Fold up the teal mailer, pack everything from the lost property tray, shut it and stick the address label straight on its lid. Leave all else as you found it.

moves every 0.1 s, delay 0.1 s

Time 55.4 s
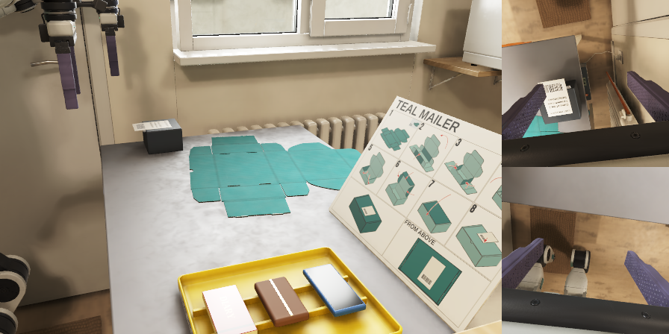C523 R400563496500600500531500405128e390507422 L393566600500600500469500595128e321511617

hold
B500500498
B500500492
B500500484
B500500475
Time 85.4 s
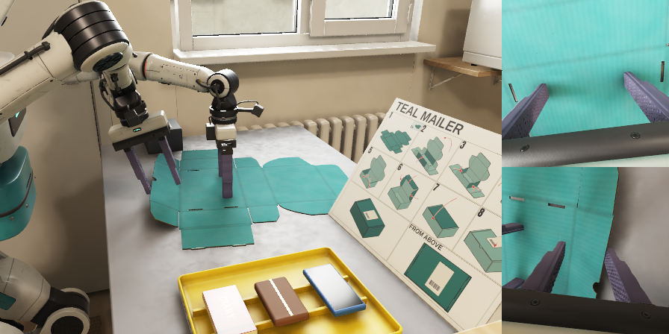C523 R450614489527596504405528486062e444519419 L485623510500600500515500401119e415549532

R524496504500501506483
R520499503499501508500
R515503502499500509470
R506506501500500503500
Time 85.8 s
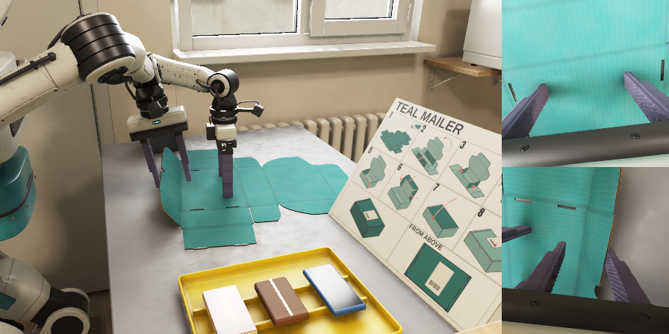C523 R456612490515599502402515485061e446523417 L485623510500600500515500401119e415549533

R500507500500501496500
R499506500
hold
hold
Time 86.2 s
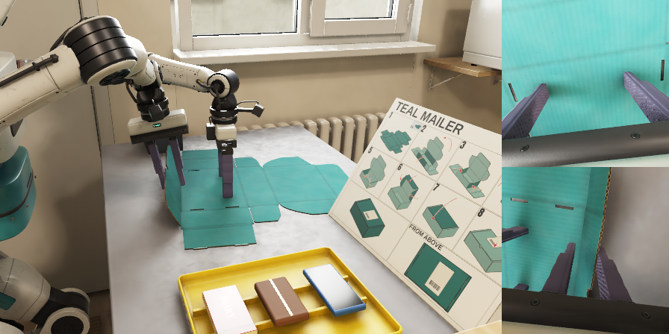C523 R455614490516599502402516486032e447524417 L485623510500600500515500401119e415549532

R503502500500500499488
hold
hold
hold
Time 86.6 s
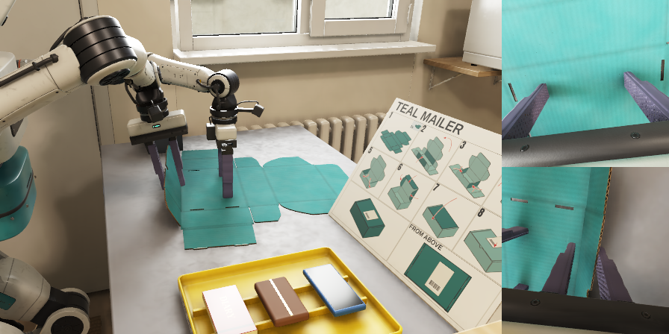C523 R455614490517599502403517486032e447524417 L485623510500600500515500401119e415549532

hold
hold
R503501501500500500479
hold
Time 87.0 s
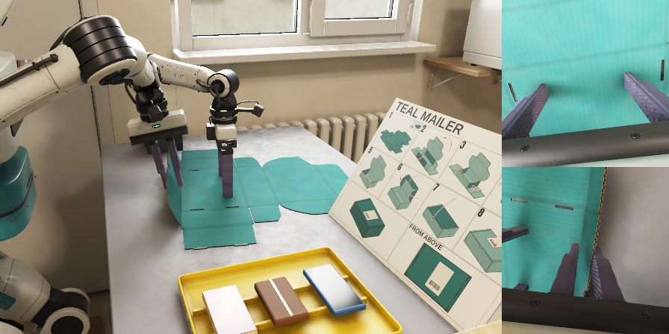C523 R455614490517599502403517486010e447524417 L485623510500600500515500401119e415549532

hold
hold
hold
hold
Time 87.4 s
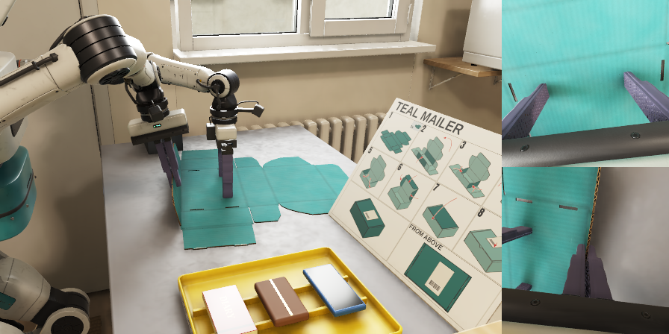C523 R456614490519598503403519485003e446524417 L485623510500600500515500401119e415549533

L497509499
L497502499
L498495499
R499502499 L499488499
R499499495500498502500 L500488498500498500500
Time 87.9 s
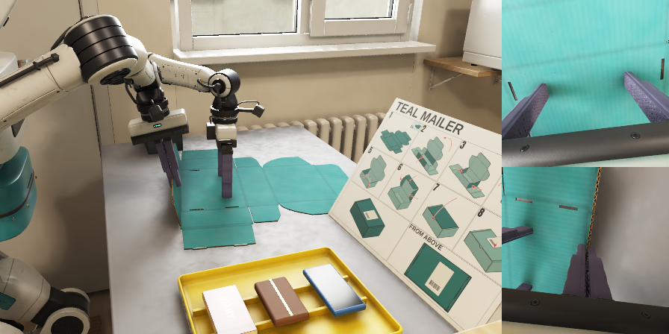C523 R456614490519598503403519485002e446523417 L485623510498600500514500401119e415548532

R499497490500495502500e500496487 L498496497500495500500
R496499485500492501500 L498500496500494501500
R491502481500491501500 L498499497500494501500
R485503478500491501500 L497500496500494501500
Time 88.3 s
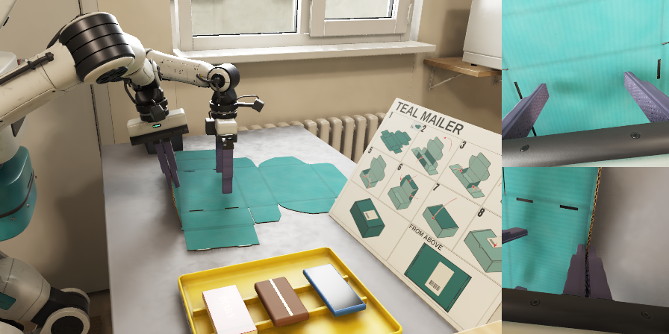C523 R456613486518598504404518478002e446522412 L484620508497600500520500402119e414547531

R482503476500493501500 L498499496500494500500
R481504474500495502500 L498500497500495500500
R482503473499497502500 L499501498500495500500
R486503474499500502500 L502505499499496501500
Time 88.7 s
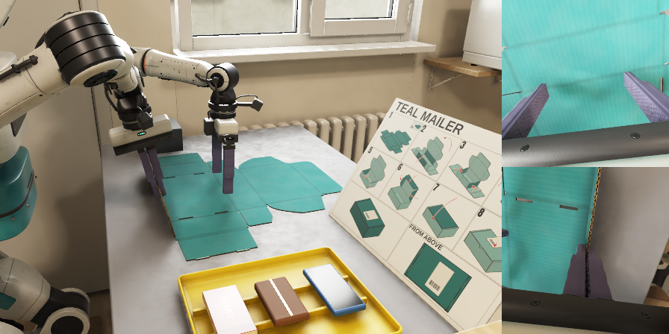C523 R449614476518598506408519467002e446521402 L483619507497600499529500404119e414546532

R490503477 L505509500499497501500
R494503482 L504512499500499500500
R497503488499502502500 L501513500
R499503494 L501511501
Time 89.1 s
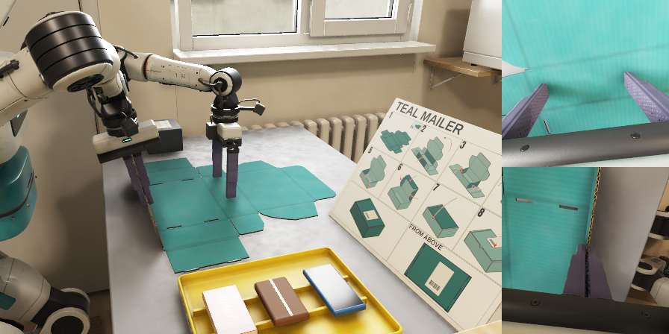C523 R444614466518598506408519466002e444521393 L484623506496600498533500406119e415549529

R500501497 L501512501
R501490497
R503476498499502503500e493490493
R508465500499502503500e490487493
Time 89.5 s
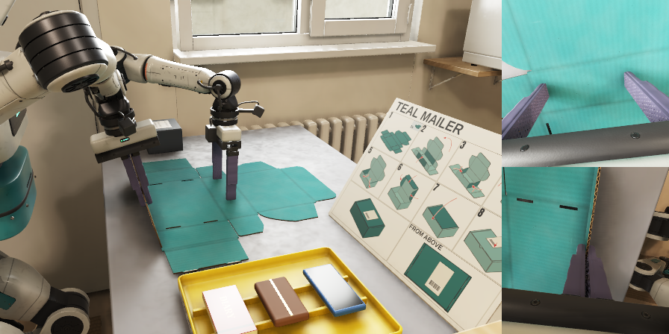C523 R444612466518598506408519466002e443520391 L484623506497600499533500406119e415550529

R513458502499502504500
R521455505498502504500
R527457507498502504500
R533461509498502504500 L500513501
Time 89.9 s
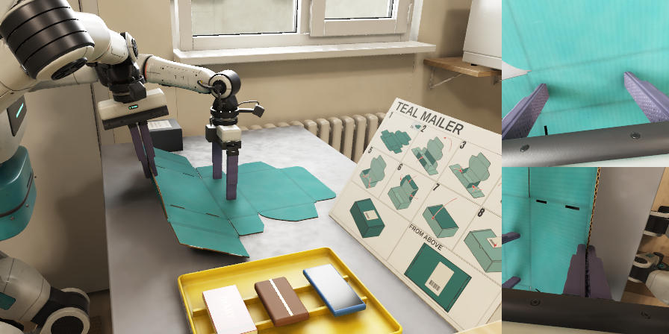C523 R449594467513599505407514466002e440516390 L484623506497600499533500406119e415550529

R539466511498502504500
R543471513498502505500
R546477513498503505500e505501533
R547484513498503505500e505504538
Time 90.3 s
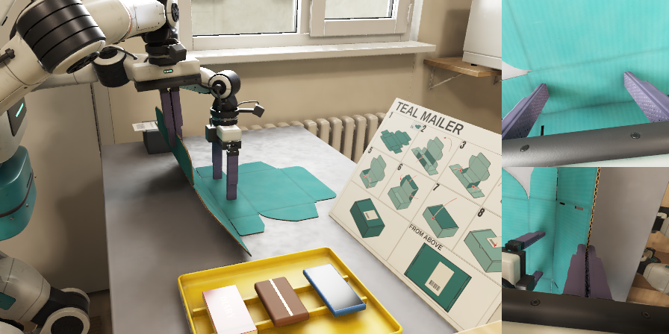C523 R464579473504600502406505465002e442516399 L485623506497600499534500406119e415550529

R546490513498503505500
R541496510498503504500
R535500507499503502500
R523501503500503500500
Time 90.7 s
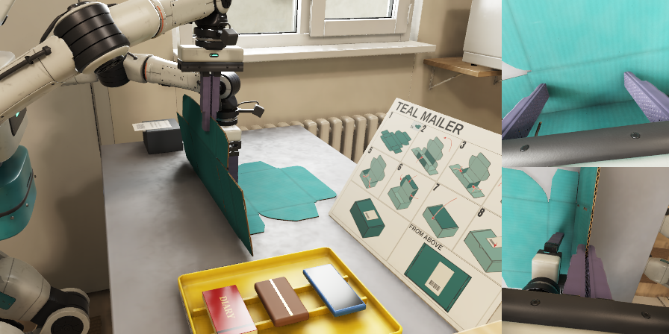C523 R480574479493600498407493465002e445520419 L485623506498600499534500406119e415550529

R510502498
R493503492501502497500
R477504486501502496500
R468508483501502496500
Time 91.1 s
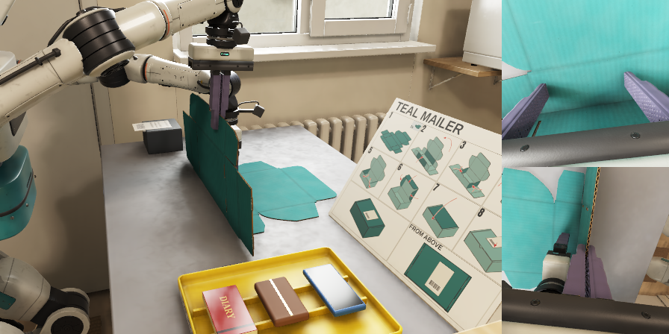C523 R482574479493600498407493465002e445521420 L485623506498600499533500406119e415550529

R465512483501502496500e494488457
R467516484501502498500e494492465
R469519485500502500500 L499512501
R472522487499502502500 L499504501
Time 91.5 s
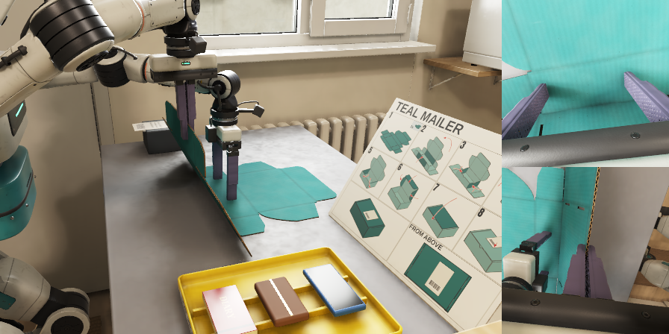C523 R466579473501600501406501465002e443516402 L485623506498600499533500406119e415550529

R473526488498502503500 L499493502
R476530489498502505500 L496481502
R478532491497501507500 L493472502
R483534494496500509500 L489472504
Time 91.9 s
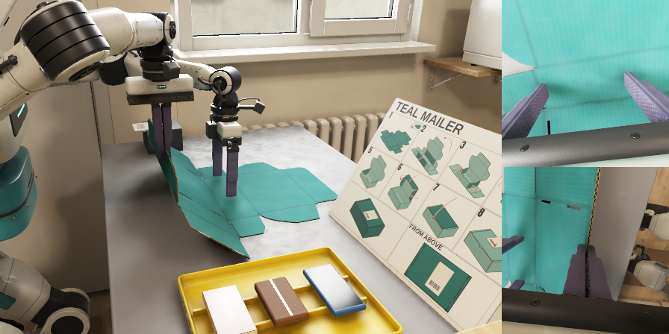C523 R454590468498600499406498467002e443518395 L484619507497600499533500406119e415547530

R488535496496500511500e510516509 L486475506
R493534498495500512500 L482482510500500500500
R497531499495500513500 L478490514
R500527500495500514500 L477497517500500500500
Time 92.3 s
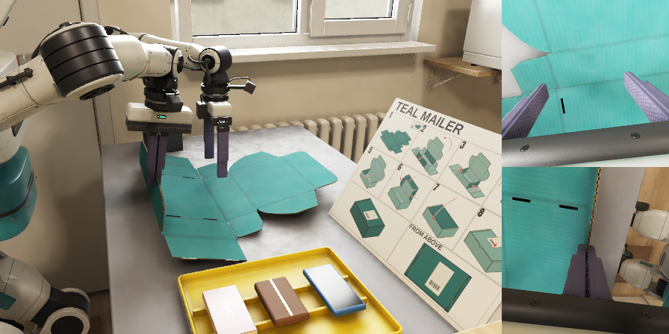C523 R448604466483598494407482467002e447525397 L478609509497600499533500406119e411537540

R503522501494500515500 L477501518
R504516502494501516500 L476503518500500500500e483488528
R505511501494500516500 L476503518
R505507501494500516500 L476502518500500499500
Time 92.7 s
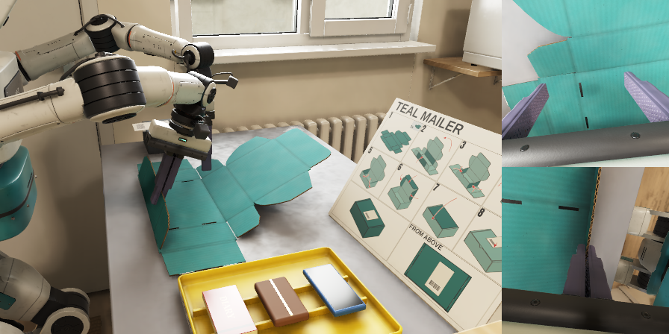C523 R449614467460591486414458470002e452537407 L467608517498600499533500406119e404531554

R504507501494500515500 L476504518
R502505501496500509500 L479510515
L484517512
R497502499503500490500 L490521507501500500500
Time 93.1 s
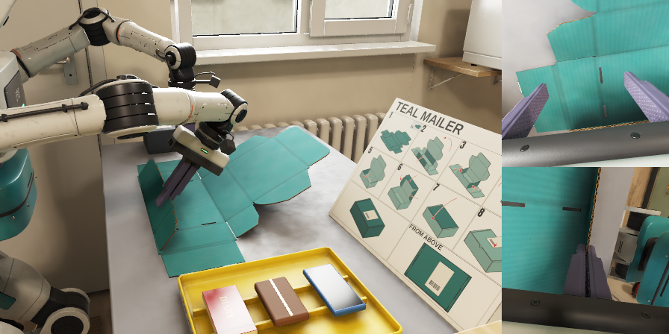C523 R451616467441578480426438474002e454546418 L457611525500600499533499406119e395529565

R494499498507500479500 L496523503
R492498497509500473500e491460459 L499523500
R491499496510500471500 L501520500
R491500496510500469500 L501516500
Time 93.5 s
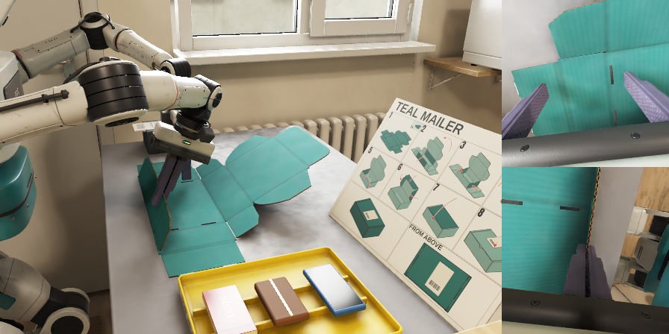C523 R449614466464593488413462469002e452535405 L455620527500600500533500406119e395533568

R491502496510500469500 L501511500
R492503497509500473532 L500509500
R496503499505500485500
R500503500
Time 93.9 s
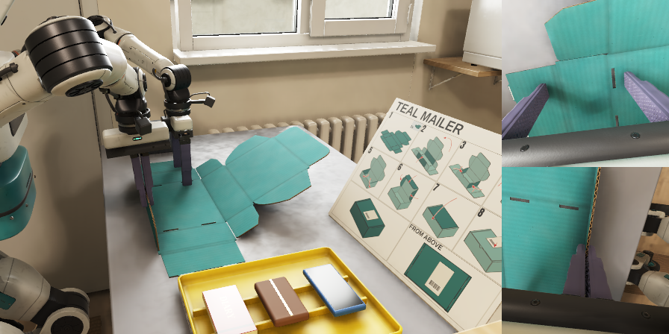C523 R444613465510599504406510467002e444521392 L455623527501600500533500406119e396534568

hold
hold
hold
R500498500500500500515
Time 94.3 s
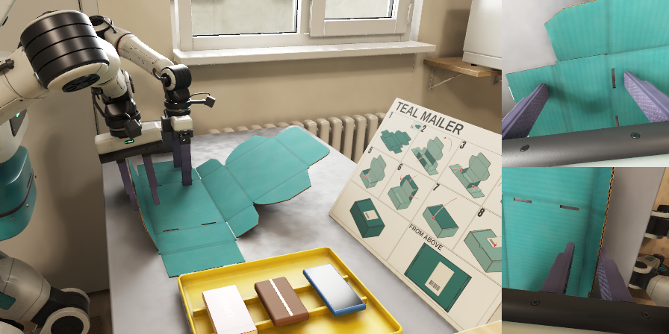C523 R444614465513599504406514467035e444520392 L455623527500600500533500406119e396534568

R498490500501500498500
R497480500501500499511
R502470502498500508500
R510467506499500517505
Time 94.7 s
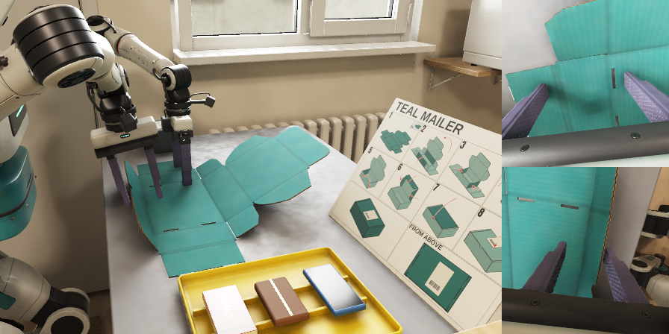C523 R443609465515599505407516468061e442518391 L455623527500600500533500406119e396534568

R521481517509499517500e506517488
R531499525519499512504e509528481
R534512526522500508500e510534481
R530522522519500506500e509533485
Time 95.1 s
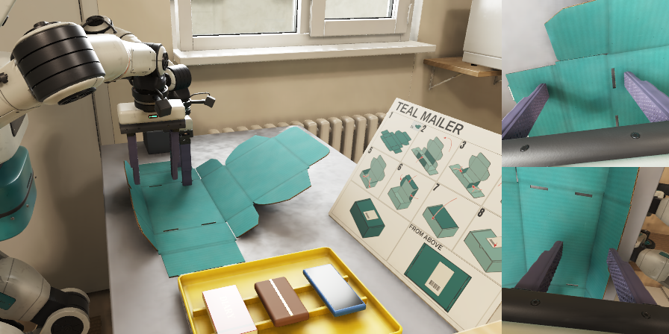C523 R451601471493598518406499467070e444525386 L455623527500600500533500406119e396534568

R519536513511500503500
R508544505
R502539501
R500529500
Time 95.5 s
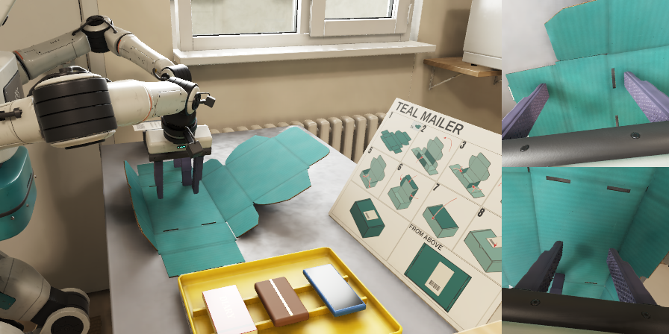C523 R460615477487593535406499467070e448538383 L455623527500600500533500406119e396534568

R500523500
R501519500
R501515500
L501509500
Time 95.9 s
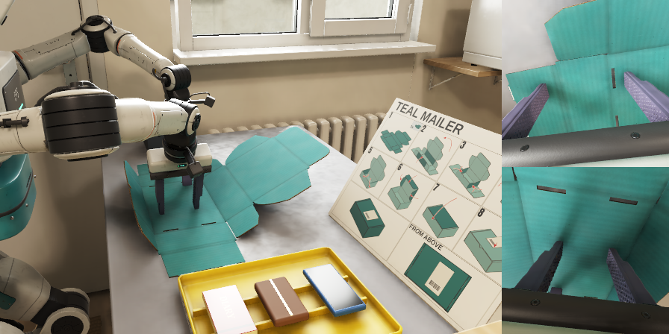C523 R460622477488593536406500467069e449542383 L455623527501600500533500406119e396534568

hold
hold
L501497500
L501485501499502500480
L506475505497514492500
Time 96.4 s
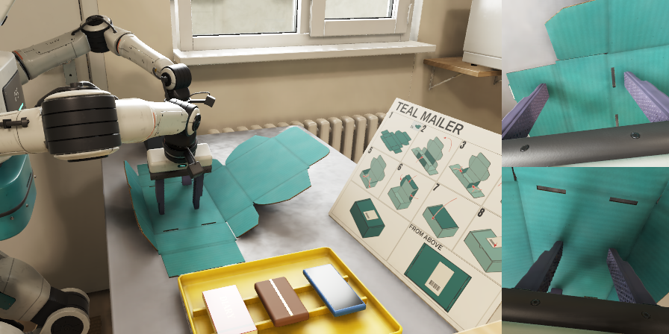C523 R460622477487593536406500467069e449542383 L455622527500600500532500405119e396534568

L511473510495526485460
L513475513494531483500
L514479514494532482460
L515486516493532482468e469515528
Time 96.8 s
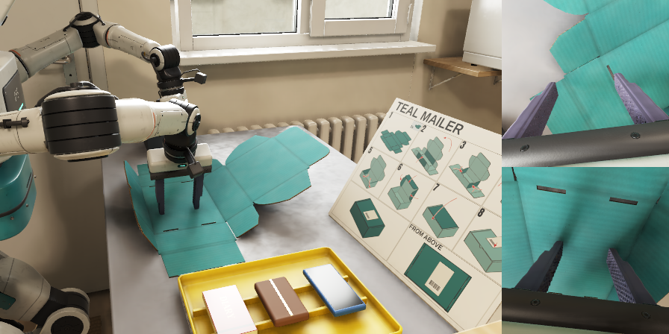C523 R460622477487593536406500467069e449542383 L459610531520597489493490401079e385532578

L517492518493532482466
L518497520494532482500
L517501522494533482479
L517502522494533481500
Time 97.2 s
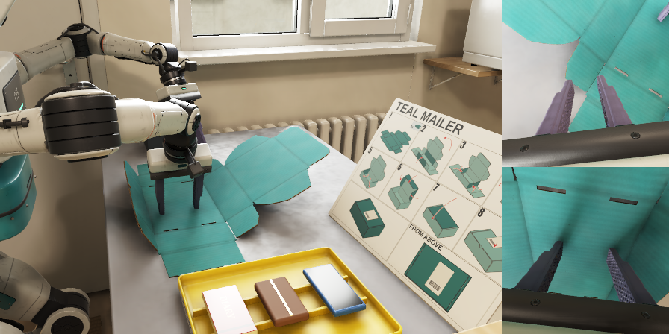C523 R460622477487593536406500467069e449542383 L465606539535587465444490418026e373542589

L516504522494532481484
L516509519494529483500
L517516513495525486500
L516530500498515491500
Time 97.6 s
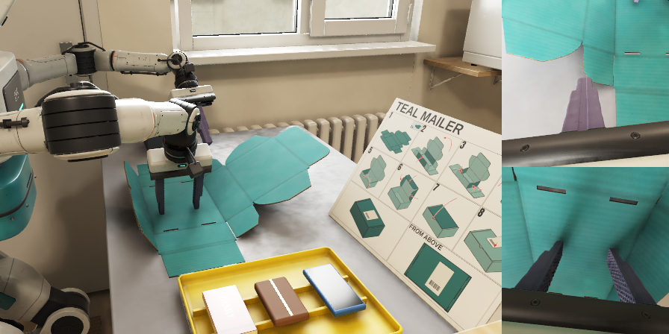C523 R460622477487593536406500467069e449542383 L472609548534573441412503452000e373556591

L516540489
L513530483
L509513480500500500500
L498502483
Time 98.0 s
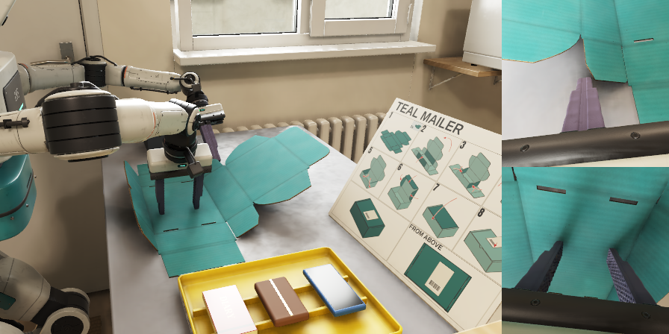C523 R460622477487593536406500467069e449542383 L478621543533570437409507460000e381565586

L486500488e487494509
L474500482e480491513
L465502475
R501501501500500500500 L511500507500499499500
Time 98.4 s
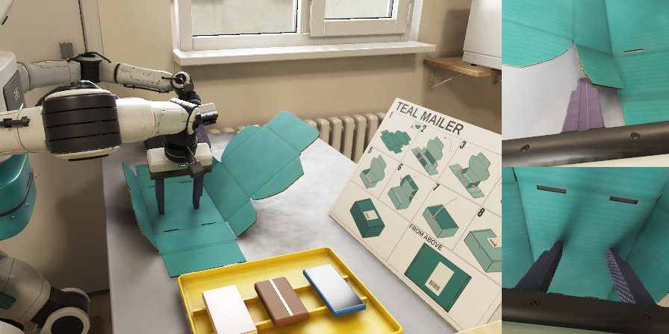C523 R460622477487593535406500466069e449541383 L471620536534570437409507459000e376563589

hold
hold
hold
hold
